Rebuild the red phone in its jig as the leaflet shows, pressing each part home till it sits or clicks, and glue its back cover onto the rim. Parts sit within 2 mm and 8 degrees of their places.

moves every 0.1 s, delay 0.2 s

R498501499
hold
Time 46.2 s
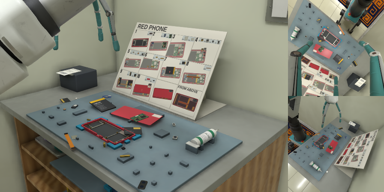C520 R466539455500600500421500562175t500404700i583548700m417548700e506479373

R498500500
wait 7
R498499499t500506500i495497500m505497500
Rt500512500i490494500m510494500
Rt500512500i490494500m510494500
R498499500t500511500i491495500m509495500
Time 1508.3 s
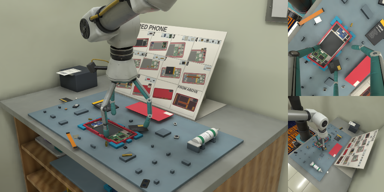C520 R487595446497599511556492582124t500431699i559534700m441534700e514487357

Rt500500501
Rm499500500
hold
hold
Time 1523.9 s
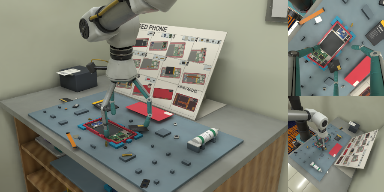C520 R487595446497599511555492583124t500431699i559534700m441535700e514487357

hold
hold
R500505497m499499500
hold
hold
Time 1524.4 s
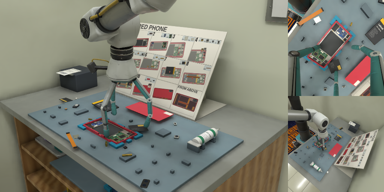C520 R487595446497599511557493582124t500431699i559534700m441535699e514487357

hold
Rm499498500
hold
hold
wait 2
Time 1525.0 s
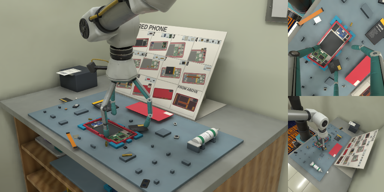C520 R487595446497599511557492582124t500431700i559534700m441535699e514487357

Rt500501500m499498501
hold
hold
hold
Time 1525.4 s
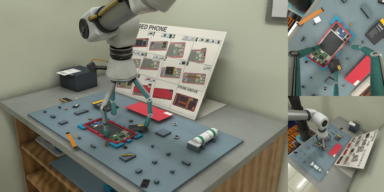C520 R487595446497599511557492582124t500431700i559534700m441535699e514487357

Rm498497501
Rt500502501
hold
hold
hold
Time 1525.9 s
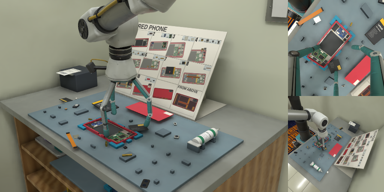C520 R487595446498599512556491582124t500431700i559534700m441535699e514487357

R500501498500498500500t500502500
R499496498501496500500
R498495499
R499496499501497500500m500499500
Rm501502499
R498501500t500499500m502502499
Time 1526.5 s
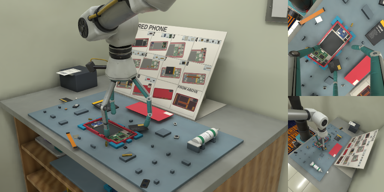C520 R487594446498599512554491584124t500432700i559534700m439532700e514487356

R498505500
R498509500499500501500e500501507
R499509499499502501500e500501506
R500509498500504500500e499502504
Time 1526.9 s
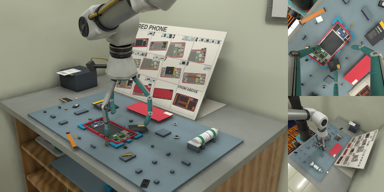C520 R487594446498599512553491584123t500432700i559534700m441534699e514487356

Rt500499500
R499508498501503499500
hold
hold
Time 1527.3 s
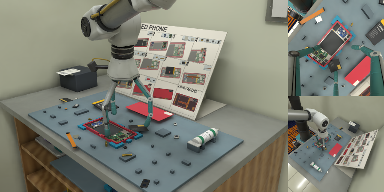C520 R487595446496599510555493583123t500432699i559534700m441534699e514486357

hold
Rt500498501
hold
hold
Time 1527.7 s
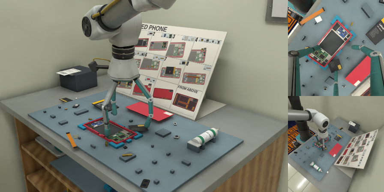C520 R487595446496599509556495583123t500432699i559534700m441534699e514486358

Rt500498501
R498507498503501498500
hold
R498507498t500498501
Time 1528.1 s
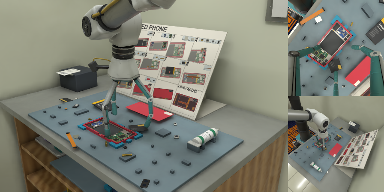C520 R487595446496599509556495583123t500432699i559534700m441534699e514486358

hold
hold
hold
Rt500497501
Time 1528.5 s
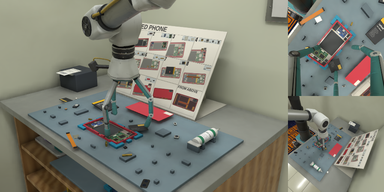C520 R487595446496599509556494583123t500432700i559534700m441534699e514486358

hold
Rm499501501
Rt500498500
R497507498
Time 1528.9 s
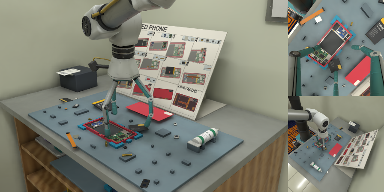C520 R487595446496599510556494583123t500432700i559534700m441534699e514486358

R496503499503498498500
R495498499503497498500t500498500
R496497499503497498500m499501500
R497497499502498499500t500498499
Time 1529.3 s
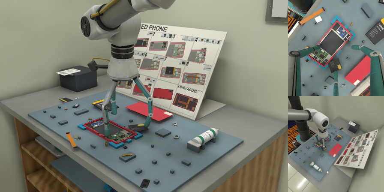C520 R487595446497599510555493583124t500432700i559534700m441534700e514486358

Rt500501499m500500499
R498500500
R499505501
R499509500500501500500
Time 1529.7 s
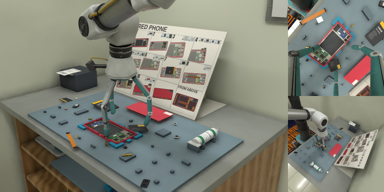C520 R487594446497599512553491584125t500431699i559534700m440534700e514486356

R500509499500502500500
R500507498500504500500
R501506498500504500500t500501501
R500506498
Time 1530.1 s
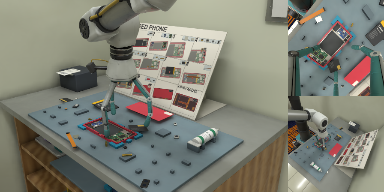C520 R487595446497599512554492584124t500431699i559534700m440534699e514486357

hold
hold
hold
hold
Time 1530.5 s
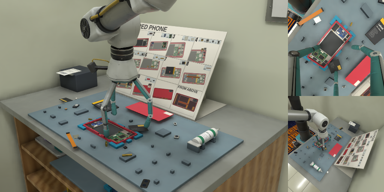C520 R487596446497599511557493582124t500431699i559534700m441535699e514487357

Rm500499501
hold
hold
hold
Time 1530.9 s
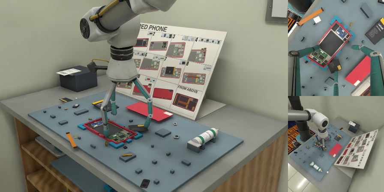C520 R487595446497599511557493582124t500431699i559534700m441535699e514487357

Rt500502501
hold
hold
hold
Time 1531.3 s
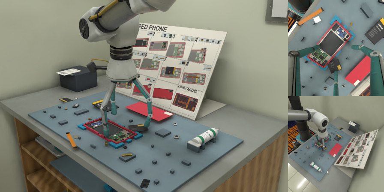C520 R487595446498599511557492582124t500431700i559534700m441534700e514487357

hold
Rt500502500
hold
hold
Rt500503500
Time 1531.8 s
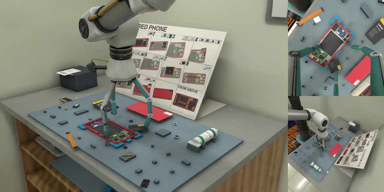C520 R487595446498599511557492582124t500431700i559534700m441534699e514487357

Rm500499500
hold
hold
Rm501498501
Rt500503501
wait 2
R499501498501497500500
R498496499501495500500
R498495499
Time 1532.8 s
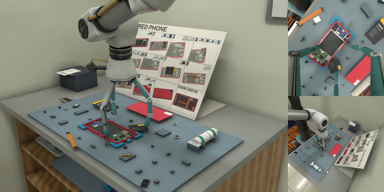C520 R487595446498599511557492582124t500431700i559534700m441535699e514487357

hold
Rm499501500
Rt500499500
R498505500t500498500
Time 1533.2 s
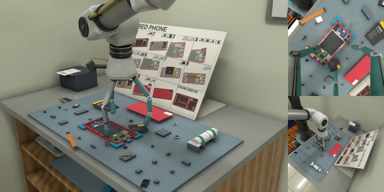C520 R487594446498599512554491584122t500434700i559534700m442533700e514486356

R499509500
R500510499499502500500
R500510498499504500500t500499500
R500509497500504500500t500499500
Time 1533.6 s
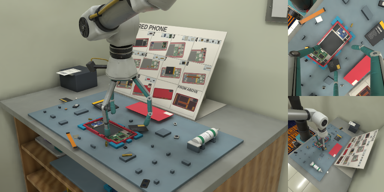C520 R487594446497599512553491584123t500432700i559534700m441534700e514486356

hold
hold
hold
hold
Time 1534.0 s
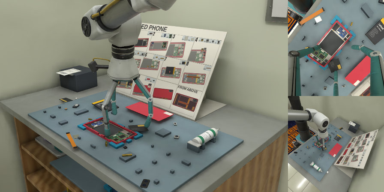C520 R487595446496599510556494583123t500433699i559534700m441534700e514487357

hold
hold
R498507498t500498501
Rt500497501
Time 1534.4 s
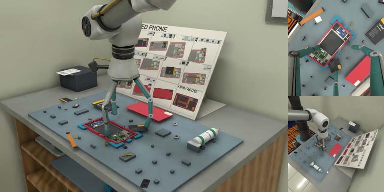C520 R487595446496599510556494582123t500433699i559534700m441534700e514487357

hold
Rt500497500
hold
Rt500497500
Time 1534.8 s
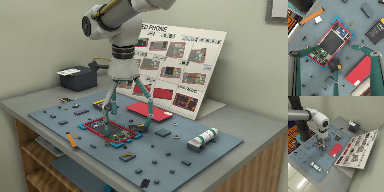C520 R487595446496599510556494582123t500432700i559534700m441534700e514486357

hold
hold
Rm500501500
hold
hold
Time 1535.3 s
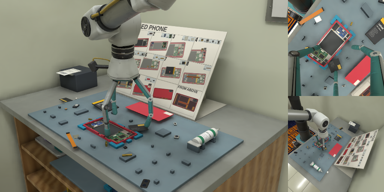C520 R487595446497599510556494582123t500432699i559534700m441533700e514487357

Rm500502500
R498507498
R497502498502498499500
R496498499502496499500
R496497499
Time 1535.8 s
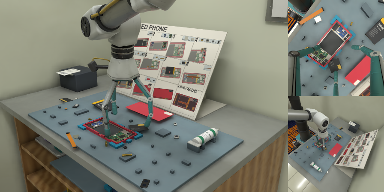C520 R487595446497599510556494582123t500432699i559534700m441534699e514487357

Rt500499500m500499500
R498498499502499499500t500501500
R498500500t500502500
R498504500
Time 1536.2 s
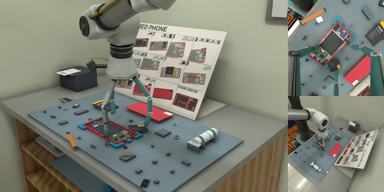C520 R487594446497599511553492584125t500430700i559534700m441535700e514486356

R498509500500500500500
R499510499499502500500
R501508498499504500500e500501505
R502507498500504500500
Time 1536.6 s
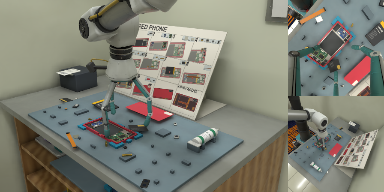C520 R487595446497599512553491584124t500431699i559534700m441534700e514487356

hold
R501505497501501499500
hold
hold
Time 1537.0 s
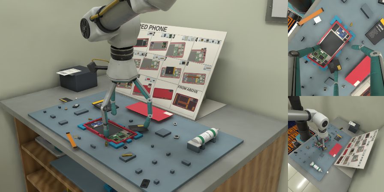C520 R487596446497599511557493582124t500431699i559534700m442534699e514487357

Rm498499500
hold
hold
hold
Rt500501501
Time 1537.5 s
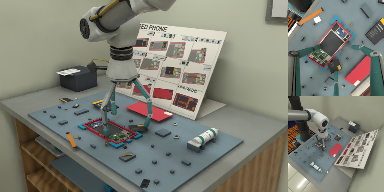C520 R487595446497599511557493582124t500431699i559534700m442535699e514487357

hold
Rm497498501
Rt500501500
hold
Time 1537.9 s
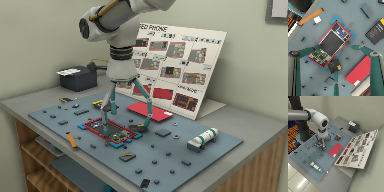C520 R487595446497599511557492582124t500431700i559534700m442535699e514487357

Rm497498500
hold
hold
hold
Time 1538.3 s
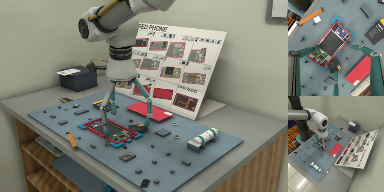C520 R487595446498599511556492582124t500431699i559534700m442534699e514487357

Rm496498501
hold
Rt500502501
hold
Rm496498500
hold
Rt500503500
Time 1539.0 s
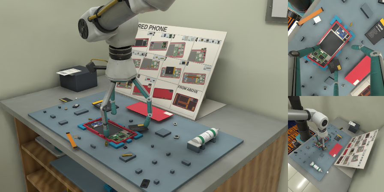C520 R487595446498599511556492582124t500431700i559534700m441534699e514487357

hold
R500504498500499500500m495498500
R499498498501497500500
R499495499501496500500
hold
Rm502501500
Rt500499500m504502500
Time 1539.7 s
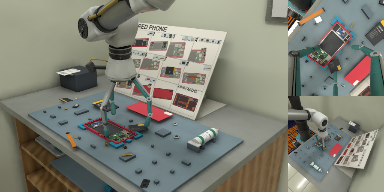C520 R487595446498599511554492583125t500432700i559534700m437533699e514486357

R498502500
R498507500t500498500
R499509499499501501500
R500509498499503501500
